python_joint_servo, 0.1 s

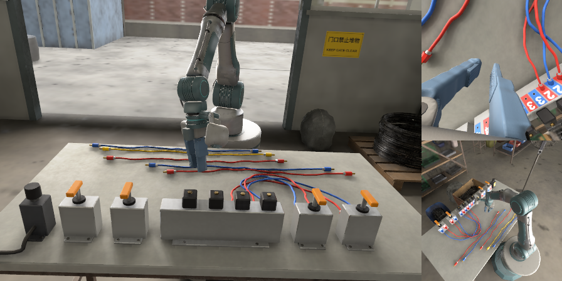R joints 17 20 113 15 41 24, 529 -111 882, 16 13 -98, 77 60 20, 22. Torso joints 62. Base. Camera 1417 -108 1369, -91 2 -40, 1 100 4
arm.servo_j([0.301, 0.355, 1.971, 0.261, 0.713, 0.417])
arm.gripper.move(0.022)
torso.move(0.062)
base.move(0.000, 0.000, 0.000)

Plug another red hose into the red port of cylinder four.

arm.servo_j([0.395, 0.294, 2.082, 0.296, 0.635, 0.468])
